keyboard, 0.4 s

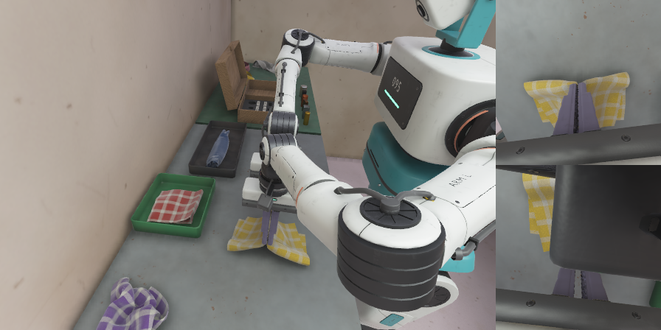R 90 550 558, 0 100 0, -99 0 16, 9. L 72 546 452, 0 100 0, -99 0 16, 3. Base. Camera 624, 2 58 81, 100 -4 0

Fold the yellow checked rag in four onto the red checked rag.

R> r57 x4 L> a1 r50 x3
